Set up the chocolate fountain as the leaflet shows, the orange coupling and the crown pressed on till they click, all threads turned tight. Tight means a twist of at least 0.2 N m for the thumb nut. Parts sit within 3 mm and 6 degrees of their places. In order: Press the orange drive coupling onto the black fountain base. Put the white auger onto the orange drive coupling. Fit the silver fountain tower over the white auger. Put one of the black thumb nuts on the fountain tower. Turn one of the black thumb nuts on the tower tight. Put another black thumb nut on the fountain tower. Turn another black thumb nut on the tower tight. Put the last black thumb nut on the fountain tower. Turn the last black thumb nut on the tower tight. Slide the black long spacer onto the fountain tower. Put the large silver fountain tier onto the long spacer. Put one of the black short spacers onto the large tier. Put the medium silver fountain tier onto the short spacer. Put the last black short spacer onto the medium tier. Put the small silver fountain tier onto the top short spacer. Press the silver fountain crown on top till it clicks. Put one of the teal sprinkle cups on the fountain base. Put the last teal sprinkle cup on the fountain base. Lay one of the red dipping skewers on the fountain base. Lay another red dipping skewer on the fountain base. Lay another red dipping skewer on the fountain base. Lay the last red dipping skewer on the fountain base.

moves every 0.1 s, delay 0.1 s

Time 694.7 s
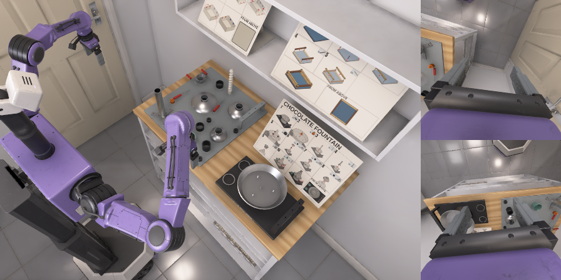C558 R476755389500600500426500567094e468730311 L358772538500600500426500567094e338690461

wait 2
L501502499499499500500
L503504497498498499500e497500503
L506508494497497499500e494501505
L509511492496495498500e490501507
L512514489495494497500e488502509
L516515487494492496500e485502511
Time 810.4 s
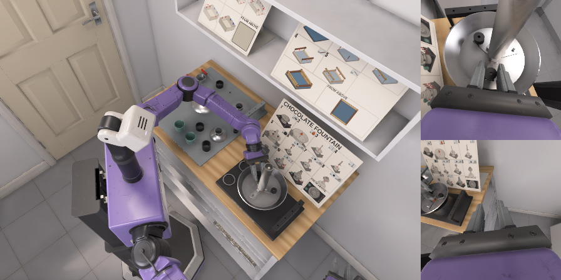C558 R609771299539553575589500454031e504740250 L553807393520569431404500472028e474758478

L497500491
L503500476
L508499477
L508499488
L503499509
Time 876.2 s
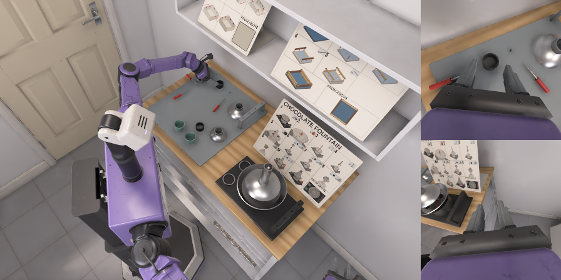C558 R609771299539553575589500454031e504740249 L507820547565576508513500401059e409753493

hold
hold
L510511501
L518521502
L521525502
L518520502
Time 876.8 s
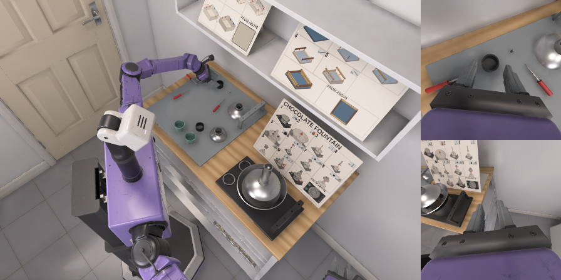C558 R609771299539553575589500454031e504740249 L511825548565576508513500401059e415753494

L510512501
hold
hold
L500499500500500499460
L500500500500500500460
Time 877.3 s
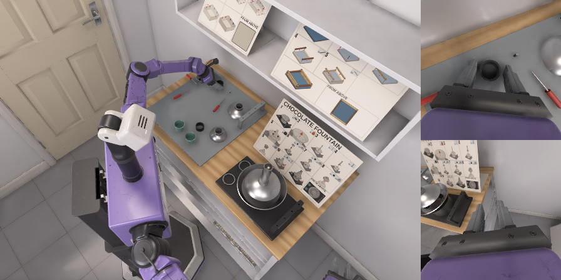C558 R609771299539553575589500454031e504740249 L514829548565576509513500401059e419754495

L500500500500500500460
L500500500500500500490
L500500500500500500490
L500500500500500500490
hold
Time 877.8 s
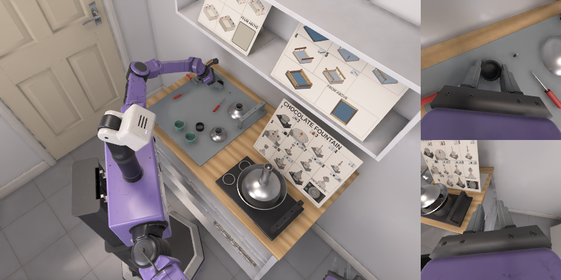C558 R609771299539553575589500454031e504740249 L514829548565575509513500401043e419754495

hold
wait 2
L500489499
L501478496
L503466484
L506462468500501500500
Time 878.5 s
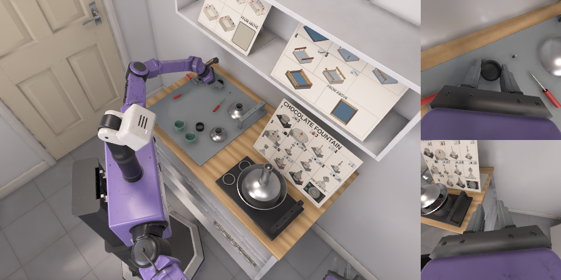C558 R609771300539553575589500454031e504740249 L515825547565576509513500401043e416753494

L510459451500502500500
L513458438500503500500e475496495
L516459430500504500500
L517461426500506500500
L517464425499507500500
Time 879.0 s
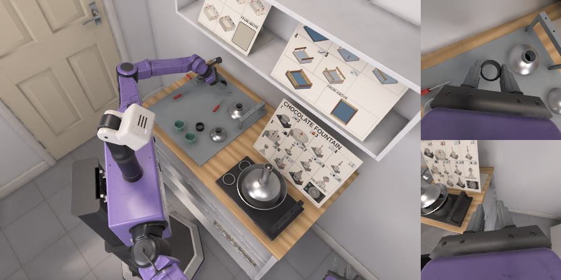C558 R609771299539553575589500454031e504740249 L519809528565575507511501401043e407752492

L518465424499508500500
L518466424499509500500
L519466423500510500500
L519467423500511500500
L519467423500511500500
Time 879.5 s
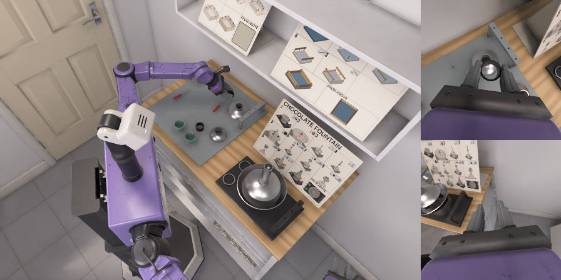C558 R609771299539553575589500454031e504740249 L527793494566575499498501400043e408751493

L519468423499511500500
L518468423499511500500
L518469423499512500500e542491506
L518469423500512500500e547491504
L519469423500512500500e552491501
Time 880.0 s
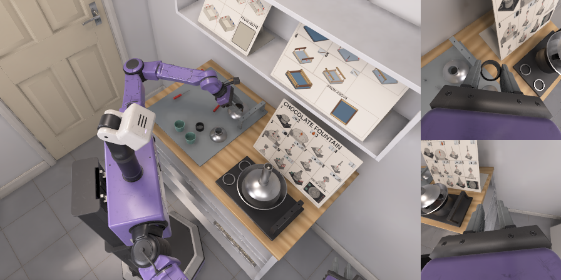C558 R609771299539553575589500454031e504740249 L535780462565575489482500402043e423748495

L519468423500512500500
L519469423499512500500
L519468424499511499500
L519469424500511499500
L518469424500511499500
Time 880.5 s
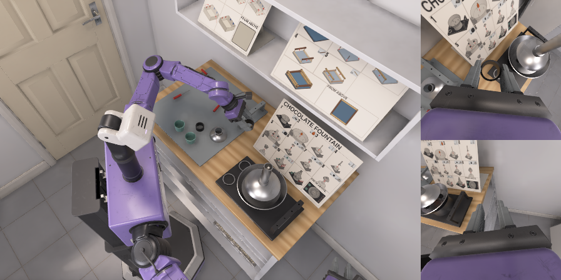C558 R609771299539553575589500454031e504740249 L543768433562576479468500405043e443743493

L518469423500511500500
L518469423499511500500
L519470424499510500500e555480459
L518474427499509499500
L515481438500508499500
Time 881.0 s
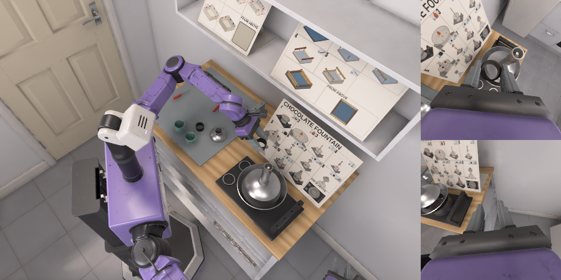C558 R609771299539553575589500454031e504740249 L551755401557576470453500412043e468733481

L512490452500506499500
L507503472
L504513487
L501517498
L500516500
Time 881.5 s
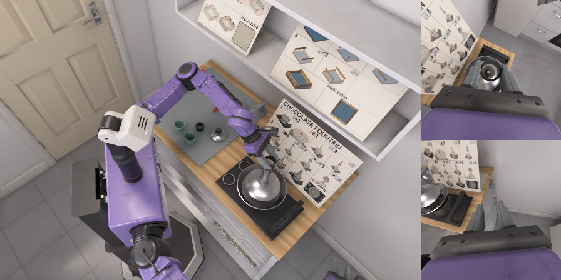C558 R609771299539553575589500454031e504740249 L556753381555576465447500415043e480730469

L500510501
hold
hold
hold
hold
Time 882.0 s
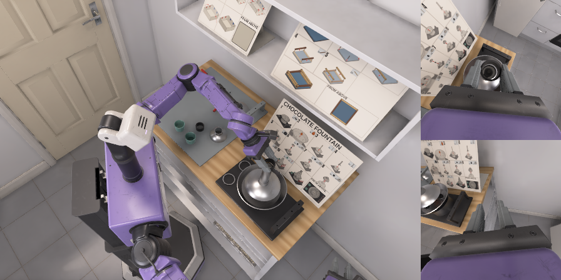C558 R609771299539553575589500454031e504740249 L556756382555576465447500415043e480732469

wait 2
L500500501
hold
L500501501501500500500
L500502501
L500503501
L500504500
L500505500
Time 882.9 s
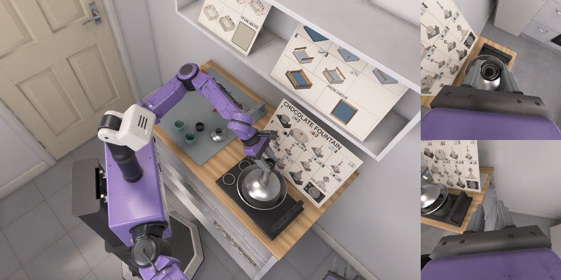C558 R609771299539553575589500454031e504740249 L556757382555576466447501415043e480732469

L500504500
L500503500
hold
hold
hold
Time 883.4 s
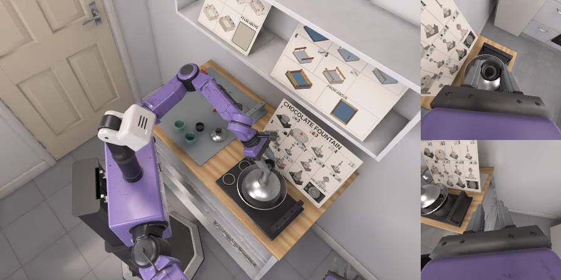C558 R609771299539553575589500454031e504740249 L556758382555576466447501415043e480732469

L499511500
L499524500
L500536501
L500541500
L500543500
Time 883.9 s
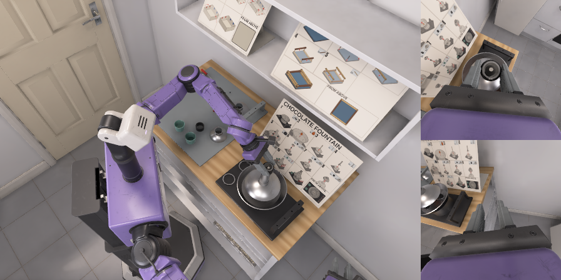C558 R609771299539553575589500454031e504740249 L556766382555576466447501415043e480735470

L500544500
L500539500
L500533501
L499525501
L499518500
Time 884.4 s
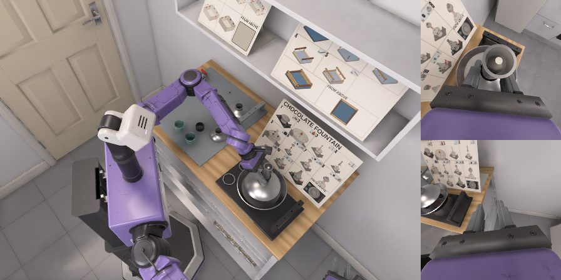C558 R609771299539553575589500454031e504740249 L556784382555576466447501415043e481743472

L500511500
L500505500
hold
hold
L500500500500500500512
hold
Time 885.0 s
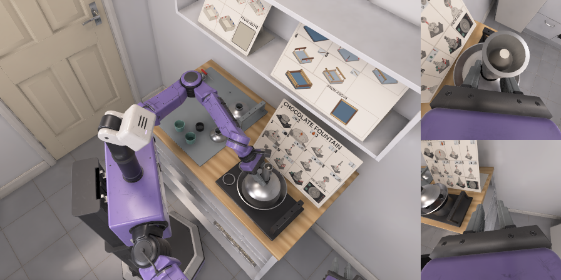C558 R609771299539553575589500454031e504740249 L556787382555576466447501415043e481744472

hold
hold
L498498501
L491489506
L483479513500500500504e486496514
L476475524501500501500e477494522
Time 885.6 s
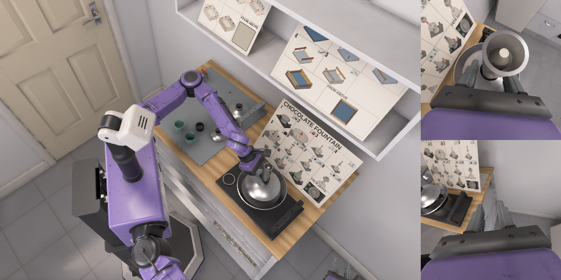C558 R609771299539553575589500454031e504740249 L556786382555576466447501415055e480744472

L472479534501500503500e470494526
L474491547502500504500
L477502558502500504500
L482511570502500504500
L485515579
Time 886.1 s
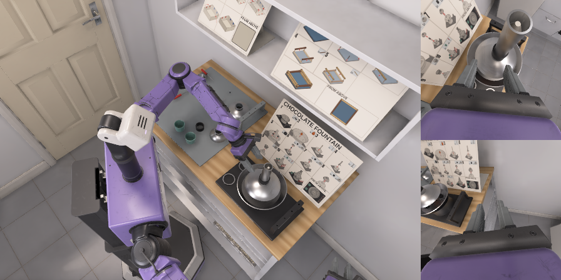C558 R609771299539553575589500454031e504740249 L545780400553578467447501415059e462743486

L487517584501499502500
L488519585
L489519585
L490520585500499501500
L491520586500498500500
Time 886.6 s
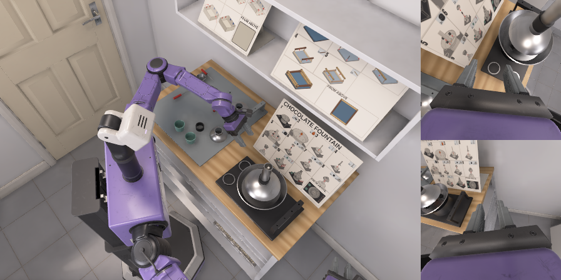C558 R609771299539553575589500454031e504740249 L539787434552580468447500415059e436748495

L491520586
L491521585500497499500
L491522584500497499500
L491523584500496499500
L491524584499495499500
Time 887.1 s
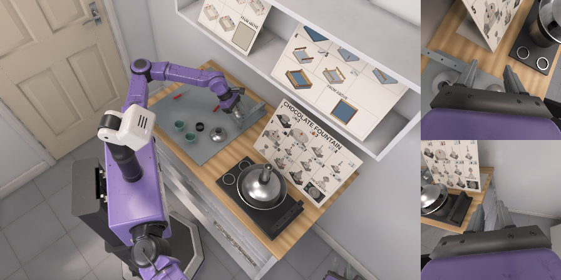C558 R609771299539553575589500454031e504740249 L535795466553579469450500414059e423750495

L492528582499493498500
L493531577498491497500
L496532562499491496500
L499531544499493497500
L502526523500496498500
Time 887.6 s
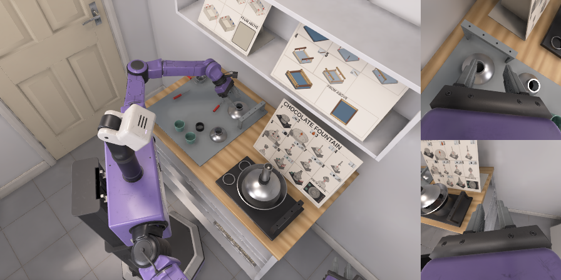C558 R609771299539553575589500454031e504740249 L532807501559576473459499409059e420752495

L504521509
L504512501
L502506499
hold
hold
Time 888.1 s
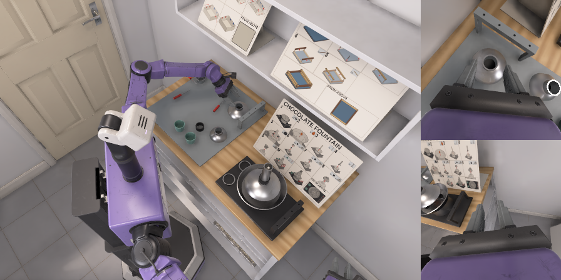C558 R609771299539553575589500454031e504740249 L533814505561575474461500408059e422752495

hold
L508510496500499500500
L516520493
L519524492
L516520494
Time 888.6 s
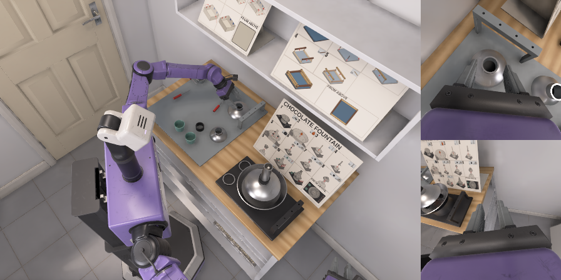C558 R609771299539553575589500454031e504740249 L537819503561575475462500407059e427753495

L509512497
hold
hold
L500500499500500500460
L500500500500500500460
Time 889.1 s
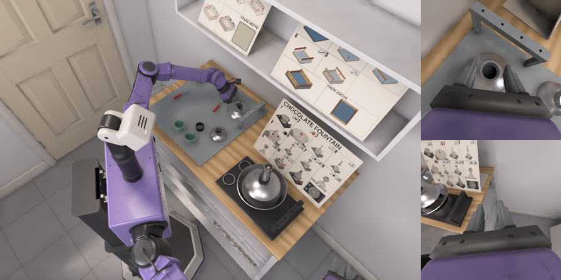C558 R609771299539553575589500454031e504740249 L539822503561575475462500407043e429753495

L500500500500500500460
L500500500500500500490
L500500500500500500490
L500500500500500500490
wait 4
L499487499
L496473497
L488455491
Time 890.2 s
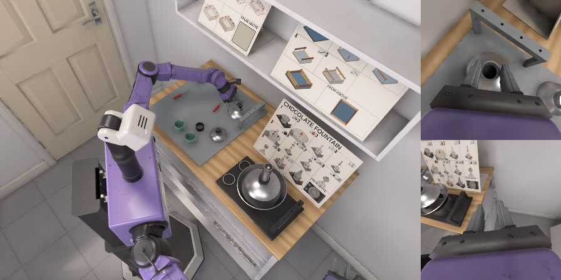C558 R609771299539553575589500454031e504740249 L539822503561575475462500407043e429753495

L477444484500501500500
L470440477
L468441473500502500500
Re499500500 L473446468e468497495
L481448462500503501500
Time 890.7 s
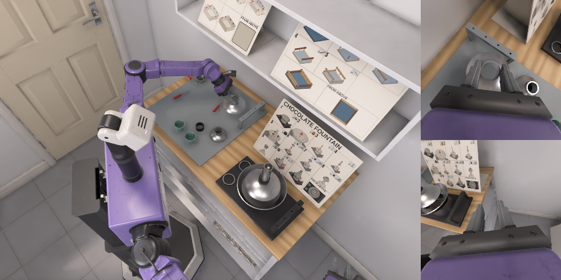C558 R609771299539553575589500454031e504740249 L529798495561575475461501408043e412751494

L491448453
L500446445500503500500
L508445438
L514446434499503500500
L519449432
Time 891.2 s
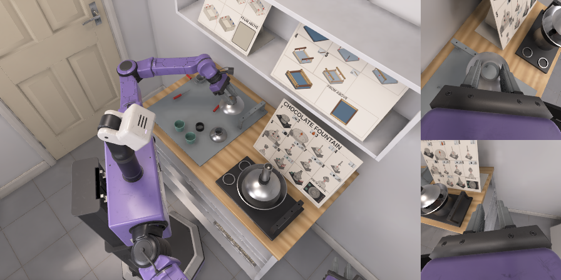C558 R609771299539553575589500454031e504740249 L527778477560576474459501409043e411750493

L522452431499502500500
L524456430e555485501
L525457429e559483497
L525460427e563481492
L525463426500498499500
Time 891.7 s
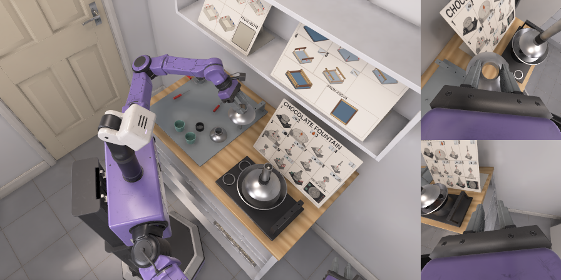C558 R609771299539553575589500454031e504740249 L537757445559576472457500410043e437743494

L525468424500496499500
L524472422500495499500
L523478420499493499500
L522484419499491499500
L521491419500489499500
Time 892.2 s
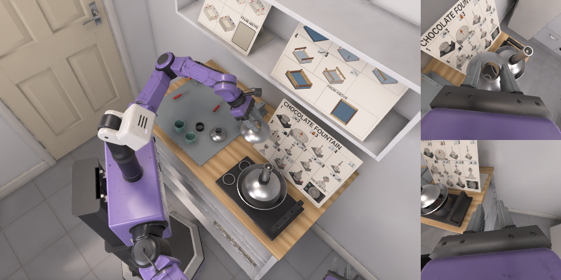C558 R609771299539553575589500454031e504740249 L547745416560576475462500408043e459733486

L520496422500488499500
L517502434500489499500
L513507449500492499500e531490459
L508513471
L503518488499498500500
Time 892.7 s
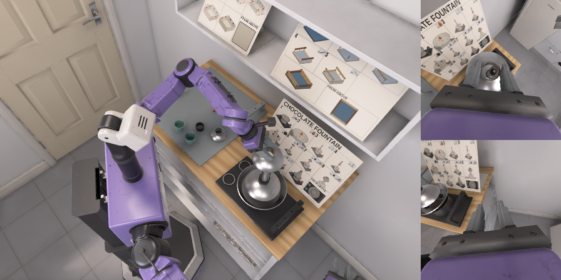C558 R609772299539553575589500454031e504740249 L556744386564576485477501403043e479722465

L501520498499499500500
L500520501
L500517501
L500515500
hold
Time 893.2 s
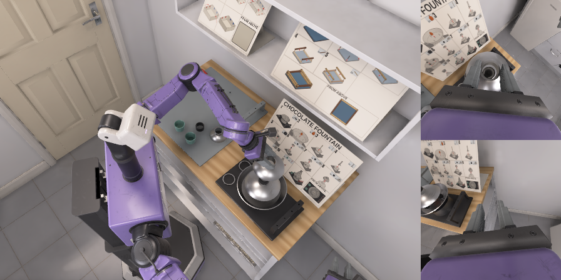C558 R609771300539553575589500454031e504740249 L557751383564575486479500402043e482725463

hold
L500501501
hold
hold
hold
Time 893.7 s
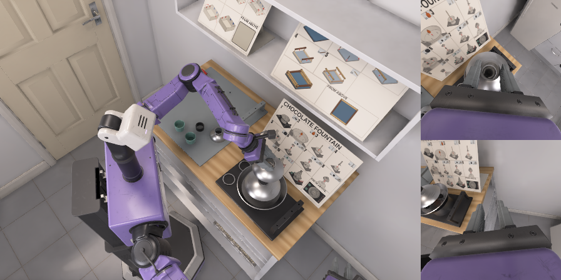C558 R609771299539553575589500454031e504740249 L557754382564576486479500402043e483726463

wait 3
L498500500
hold
L498501500
L499502501
L500504501
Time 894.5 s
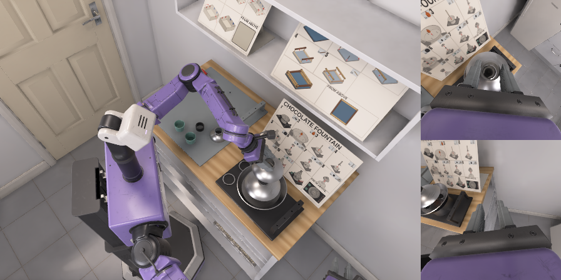C558 R609771299539553575589500454031e504740249 L556754382564576486479500402043e483726463

L500505500
L500505500
hold
hold
hold
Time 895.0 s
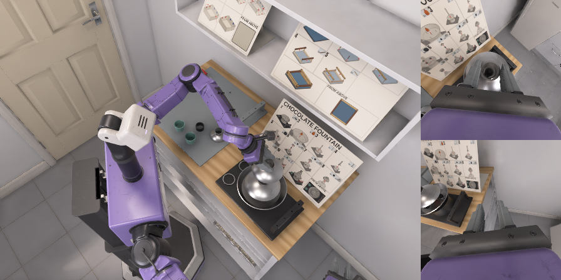C558 R609771299539553575589500454031e504740249 L556756382564576486479500402043e483727464

L499512500
L499525500
L500538500
L500541500
L500541500
L499536500
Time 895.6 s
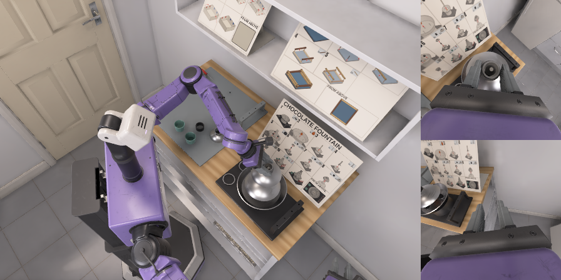C558 R609771299539553575589500454031e504740249 L556766382564575486479500402043e483731465

L499528500
L499519500
L500511500
hold
hold
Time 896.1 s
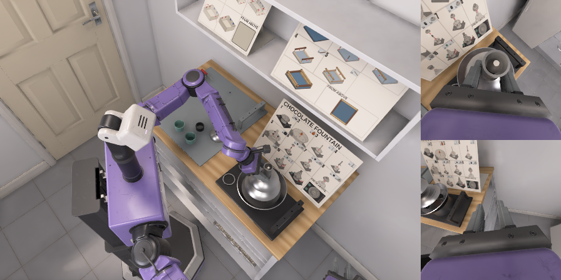C558 R609771299539553575589500454031e504740249 L556778382564575486479500402043e484737466

hold
L499499500501500500512
hold
hold
hold
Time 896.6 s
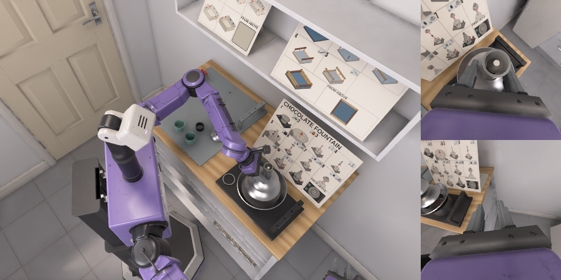C558 R609771299539553575589500454031e504740249 L556778382564576487479501402055e485736465

L498499501
L491490503
L481479507500501500504
L473473516500506500500
L469476527500512501500
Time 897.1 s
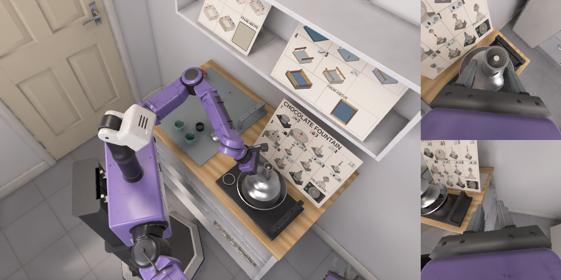C558 R609772299539553575589500454031e504740249 L553774384564576486478501402059e483735467

L469487542500520502500
L470499553501526503500e442521551
L468511564502531505500e431529551
L466521569503533505500
L463527572504534506500
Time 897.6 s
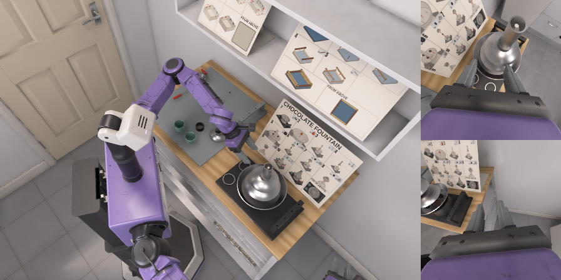C558 R609771299539553575589500454031e504740249 L539771403554578468448501414059e463739485

L463530572505535505500
L462532572505535505500
L462533571504534504500
L460536570503533503500
L459537569502532502500
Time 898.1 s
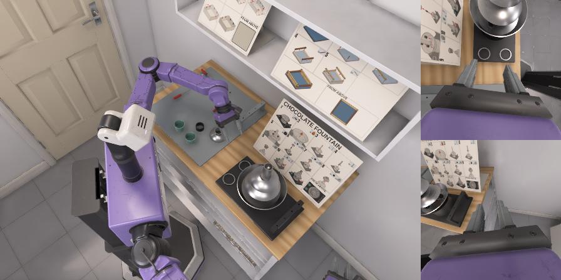C558 R609771299539553575589500454031e504740249 L522785435526584452412501453059e431748495

L457538568500530501500
L456539566498529500500
L454541565496528500500
L453542563494527500500
L452544561493526501500
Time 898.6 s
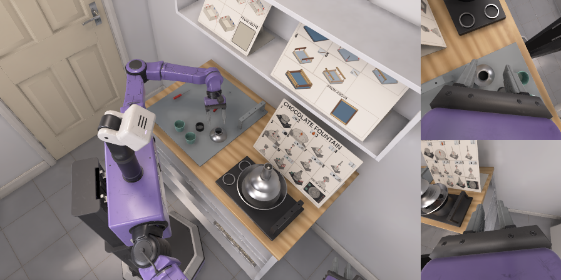C558 R609771299539553575589500454031e504740249 L506800460507582443401501489059e419751495

L454544557492525501500
L461541546493521502500
L470536533495515502500
L482528516497509502500
L490522505
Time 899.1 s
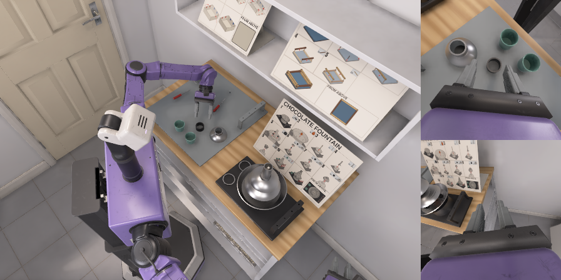C558 R609771300539553575589500454031e504740249 L489816479488576436402501519059e417752495

L496513499
hold
hold
hold
L498511492
L495520483501500500500
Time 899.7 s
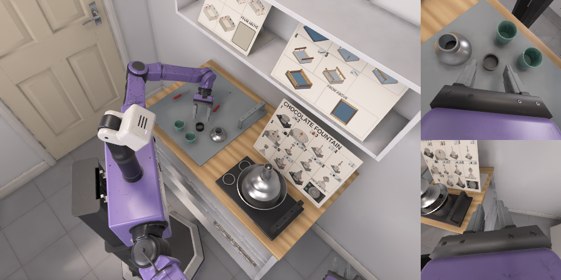C558 R609771299539553575589500454031e504740249 L487821480486575436402500521059e418753495

L494524480
L495520483
L498511490
L499506495
hold
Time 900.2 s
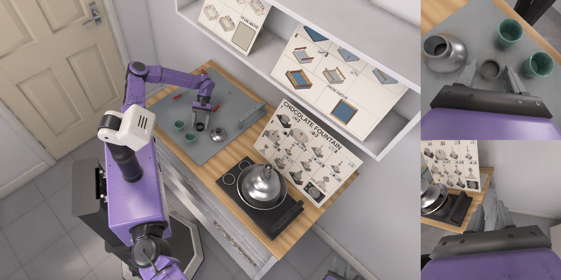C558 R609771299539553575589500454031e504740249 L486828473486576436402500522059e418753495

L499500500500500500460
L500500500500500500460
L500499500500500500460
L500500500500500499490
L500500500500500500490
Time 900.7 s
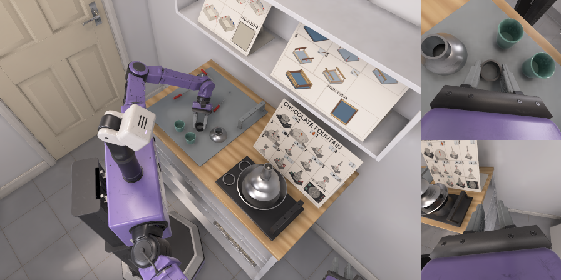C558 R609771299539553575589500454031e504740249 L486829473486576436402500521043e418753495

L500500500500500500490
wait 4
L500488499
L503475496500499500500
L511461486500497500500
L520453473500495500500
L530448460499493500500
